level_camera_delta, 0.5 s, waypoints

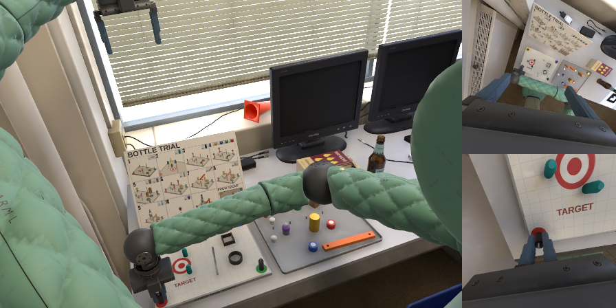R -282 807 547, 0 100 0, 94 0 33, 15. L -255 171 804, 0 100 0, 89 0 46, 110. Base. Camera 1585, -5 54 84, 100 10 0

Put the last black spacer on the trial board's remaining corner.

R499504500500500500515 L500500500500500500500 B500500500
